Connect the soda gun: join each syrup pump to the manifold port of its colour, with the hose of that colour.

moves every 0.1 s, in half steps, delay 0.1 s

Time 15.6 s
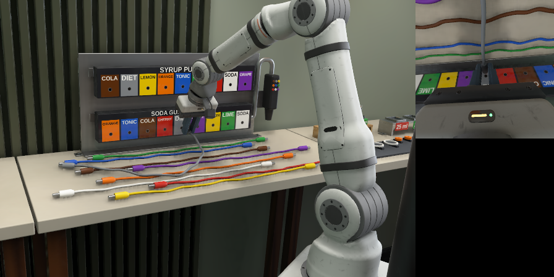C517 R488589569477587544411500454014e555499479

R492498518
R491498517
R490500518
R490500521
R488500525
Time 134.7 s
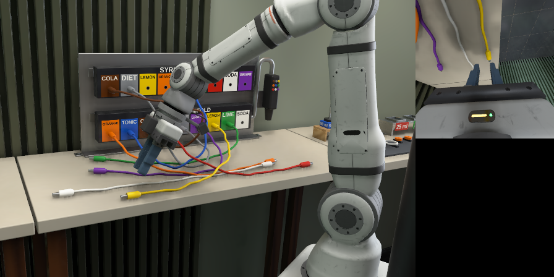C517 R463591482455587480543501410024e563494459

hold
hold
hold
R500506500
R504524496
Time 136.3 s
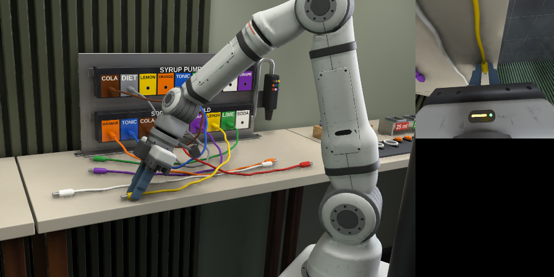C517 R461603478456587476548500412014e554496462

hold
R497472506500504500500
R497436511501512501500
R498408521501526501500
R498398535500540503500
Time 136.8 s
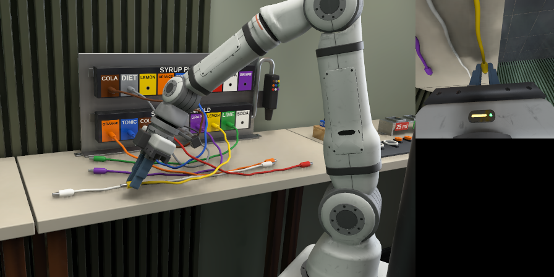C517 R461594480454587480542501409014e558495461

R497396547500548503500
R503400552498552504500
R510408560500552506500
R518416568501552507500
R526422574503552509500
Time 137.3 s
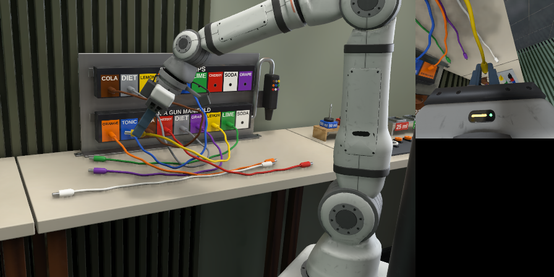C517 R462568494446584502498501400014e573493454

R532430580503552509500
R534434583503550509500
R534438586503550509500
R530446587504552507500
R526458588503552503500
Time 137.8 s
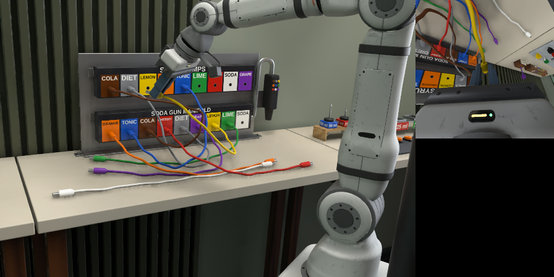C517 R471549516447580529452500412014e580493450

R513480589500552497500
R502500589495552494500
R486526587488550490500
R478544584485546487500
R471544577488532490500
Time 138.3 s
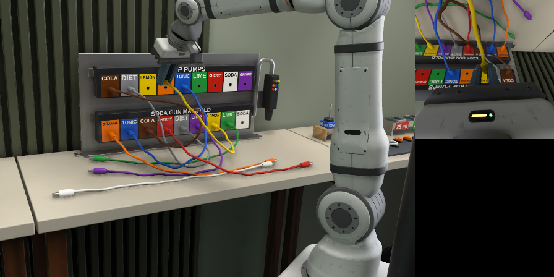C517 R471548540469584545418500443014e568493458

R471534569493518496500
R476522556497508500500
R478516543
R489506524
R497500508
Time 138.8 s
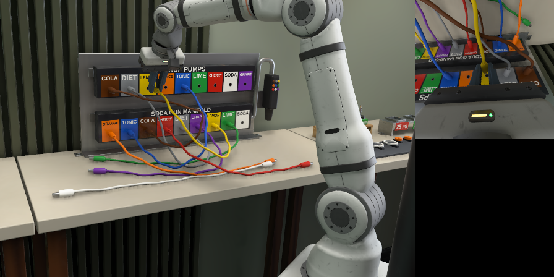C517 R464556555478587544411500454014e551498472

R500498500
hold
hold
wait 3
R497500503
R493500507500502500500
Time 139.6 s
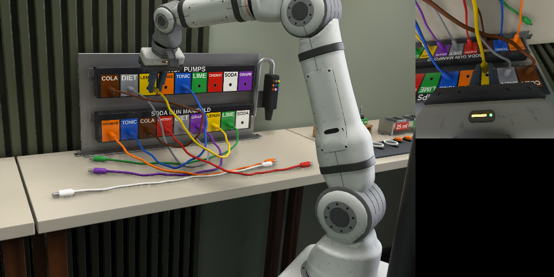C517 R464556556477587544411500454014e551498473

R491502511
R490502512
R491502514
R491500517
R492498518
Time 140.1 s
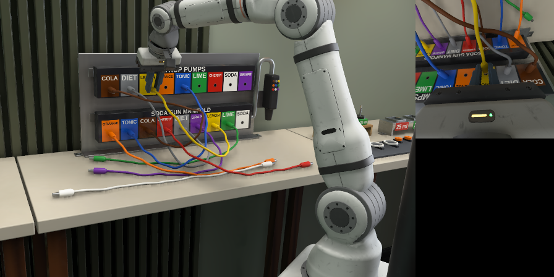C517 R462556559478587544411500455014e547500476

R491500520
R489498524
R488498528
R486498532
R485498534
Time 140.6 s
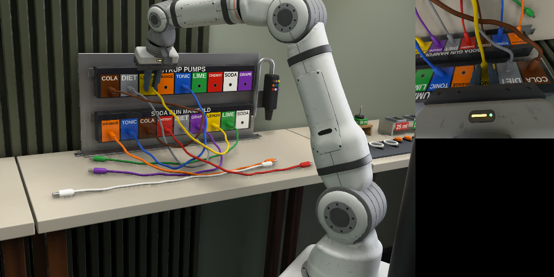C517 R460556562479588542411500455014e544502479

R485498534
hold
hold
R485498531
R491498522
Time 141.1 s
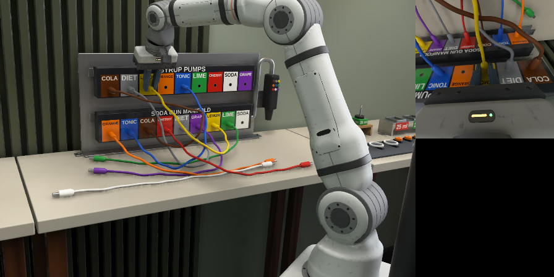C517 R460556562480589541411501455014e543503480

R495498510
R500498503
R503498497
hold
hold
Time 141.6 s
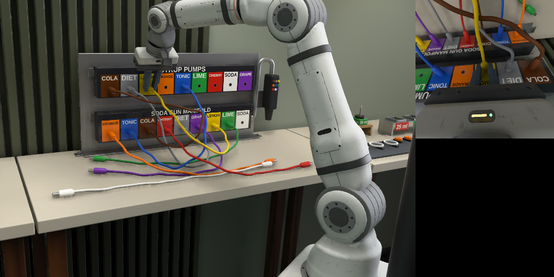C517 R460557562478587544411500455014e545501478

R501498499
hold
hold
hold
R501498499
hold
hold
hold
R501498499500500500510
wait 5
R500500500
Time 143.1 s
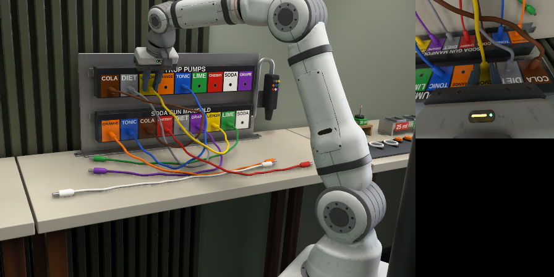C517 R460556562478587544411500455024e545501478

R507482490
R519454474500502500500
R549448465500514500500
R589472469500528500500
R617498475501538499500
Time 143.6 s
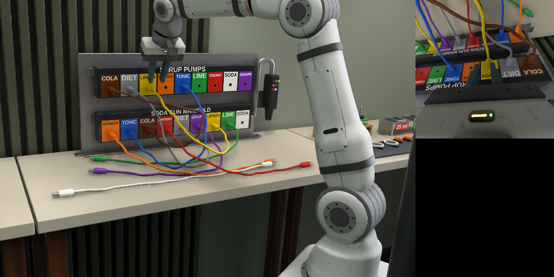C517 R468549557481587545408500461024e550499474

R629514480501544499500
R632522483500548500500
R633524484500548500500
R635526483500548500500
R633532484500550500500
